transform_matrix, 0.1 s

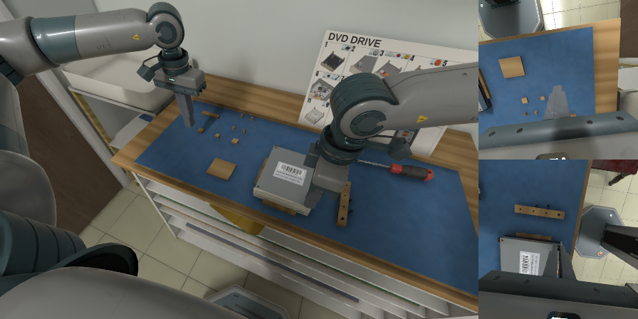R 412 -29 75, -1 0 -100, -100 2 1, 6. L 522 362 94, 1 -1 -100, 1 100 -1, 0. Camera 126 32 510, 59 25 -77, 39 -92 0
right matrix: -0.018 -1.000 -0.010 0.412 -1.000 0.018 0.001 -0.029 -0.001 0.010 -1.000 0.075; gripper: 0.006
left matrix: -1.000 0.010 0.009 0.522 0.010 1.000 -0.007 0.362 -0.009 -0.007 -1.000 0.094; gripper: 0.000

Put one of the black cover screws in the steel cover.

right matrix: -0.017 -1.000 -0.009 0.413 -1.000 0.017 -0.001 -0.028 0.001 0.009 -1.000 0.072; gripper: 0.000
left gripper: 0.001
